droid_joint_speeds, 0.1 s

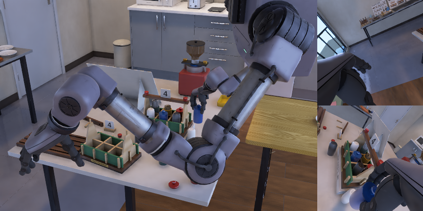R joints -57 31 116 -25 -55 102, 145 -464 212, 0 0 -100, 51 -86 0, 39, tips 15 19 124, 23 73 125, 5 73 125, -12 41 57, -27 39 52. L joints 31 21 103 34 -100 5, 573 328 477, -9 -16 -98, -98 16 7, 96, tips 15 12 123, 26 -105 124, 5 -106 125, -16 -106 122, -40 -102 103. Torso joints 678. Base. Camera 327 1019 966, 0 -90 -44, -100 0 -1

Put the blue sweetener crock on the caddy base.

[0.54, -0.08, 0.19, 0.38, -0.13, -1.10, 0.75, 0.000, 0.000, 0.000, 0.000, 0.000, 0.000, 0.000, 0.000, 0.000, -0.002, 0.012, -0.014, -0.002, 0.009, -0.007, 0.00, 0.00, 0.00, 0.00, 0.00, 0.00, 0.00, 0.000, 0.000, 0.000, 0.000, 0.000, 0.000, 0.000, 0.000, 0.000, 0.000, 0.000, 0.000, 0.000, 0.000, 0.000, 0.000, 0.000, 0.000, 0.00]
